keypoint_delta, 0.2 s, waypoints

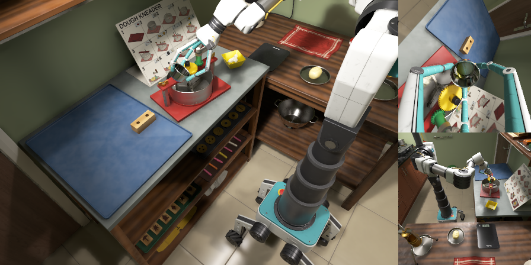R -100 647 830, -64 75 -16, -69 -47 55, 64, tips 0 -38 199, 33 20 199, -34 20 200. Base. Camera 1677, -4 78 63, 100 5 0

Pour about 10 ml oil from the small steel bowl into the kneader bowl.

R525526506441454495480451484t500510498i486492497m515492497 B500500500
